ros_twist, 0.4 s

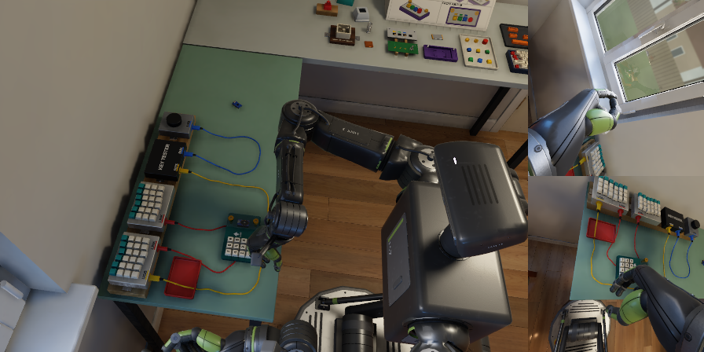R 369 -9 139, -34 24 -91, 80 -43 -42, 24, tips 15 27 124, 23 66 125, 6 66 125, -10 40 66, -22 39 60. L 530 212 363, 86 -51 3, -49 -80 34, 0, tips 33 -78 94, 29 -109 122, 6 -40 64, -10 -38 59, -22 -38 55. Base. Camera 379 390 1140, 3 -55 -84, -99 -12 4

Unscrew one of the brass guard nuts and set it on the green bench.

right_twist: {linear: {x: 0.037, y: -0.125, z: -0.035}, angular: {x: -0.49, y: -0.09, z: -0.83}}
right_gripper: {position: 0.024}
right_thumb: {thumb_x: 0.000, thumb_y: 0.000, thumb_z: 0.000}
right_index: {index_x: 0.000, index_y: 0.000, index_z: 0.000}
right_middle: {middle_x: 0.000, middle_y: 0.000, middle_z: 0.000}
right_ring: {ring_x: 0.000, ring_y: 0.000, ring_z: 0.000}
right_little: {little_x: 0.000, little_y: 0.000, little_z: 0.000}
left_twist: {linear: {x: 0.000, y: 0.000, z: 0.000}, angular: {x: 0.00, y: 0.00, z: 0.00}}
left_gripper: {position: 0.000}
left_thumb: {thumb_x: 0.000, thumb_y: 0.000, thumb_z: 0.000}
left_index: {index_x: 0.000, index_y: 0.000, index_z: 0.000}
left_middle: {middle_x: 0.000, middle_y: 0.000, middle_z: 0.000}
left_ring: {ring_x: 0.000, ring_y: 0.000, ring_z: 0.000}
left_little: {little_x: 0.000, little_y: 0.000, little_z: 0.000}
cmd_vel: {linear: {x: 0.000, y: 0.000}, angular: {z: 0.000}}
